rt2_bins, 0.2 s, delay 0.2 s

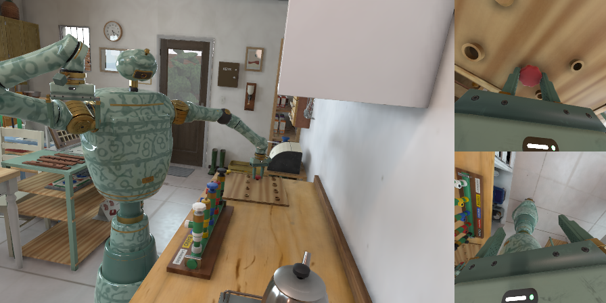R 251 -331 442, 0 0 -100, -50 -87 0, 110. L 249 729 30, 0 0 -100, -48 -88 0, 41. Base. Camera 1135 -684 619, -61 75 -26, 76 64 8

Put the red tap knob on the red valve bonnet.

0 128 128 128 128 128 128 0 128 128 143 128 128 128 184 128 128 128
